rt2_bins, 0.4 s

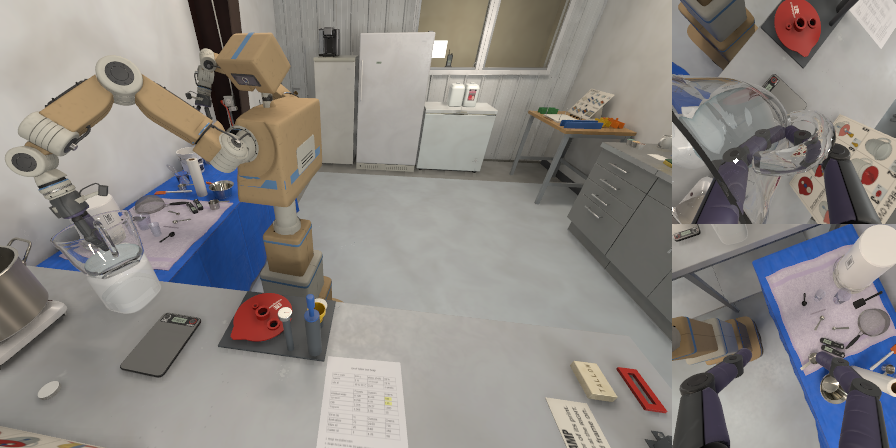R 493 -186 448, 12 37 -92, 95 -32 0, 75, tips 0 -46 146, 0 45 147. L 237 589 360, -31 1 -95, -71 66 24, 0, tips 0 8 146, 0 -7 146. Base. Camera -505 991 807, 22 -80 -56, -97 -26 -1

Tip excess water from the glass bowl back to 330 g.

0 128 128 128 128 128 128 105 128 128 128 128 128 128 128 128 128 128 128 128 255 128 128 128 128 128 128 128 128 128
